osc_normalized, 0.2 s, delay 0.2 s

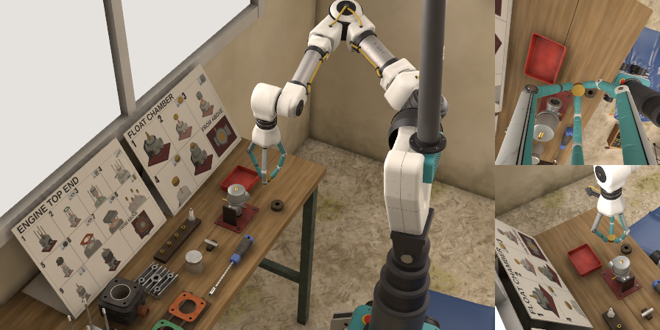R 472 -96 87, 0 0 -100, -96 26 0, 23, tips 0 -16 199, 16 9 199, -16 9 199. Camera -106 1427 1544, 29 -70 -65, -93 -38 -1

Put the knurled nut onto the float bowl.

[0.111, 0.223, 0.099, -0.006, -0.006, 0.426, 0.91, 0.000, 0.019, -0.012, -0.026, -0.012, -0.013, 0.025, -0.013, -0.013]
